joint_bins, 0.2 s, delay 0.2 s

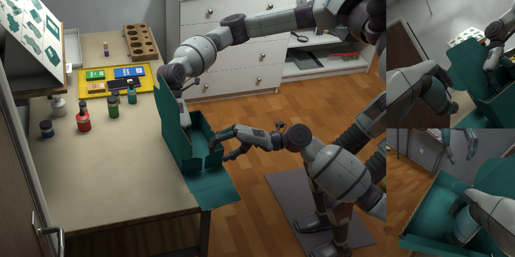R joints 89 36 -68 84 94 -66 -49, 761 -64 823, 0 0 -100, 5 100 0, 55, tips 21 20 153, 30 96 154, 6 96 154. L joints 39 44 -32 132 -17 -50 57, 683 147 942, 72 -12 -69, -68 12 -73, 50, tips 21 -23 153, 30 -93 155, 6 -93 154. Torso joints 430. Base. Camera 1041 1092 1913, -20 -73 -66, -97 25 2

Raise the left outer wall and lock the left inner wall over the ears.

128 128 128 128 128 128 128 85 128 135 127 128 123 128 127 126 128 136 124 128 116 131 133 127 106 128 128 128 128 128 128 128 128 128 128 128 128 128
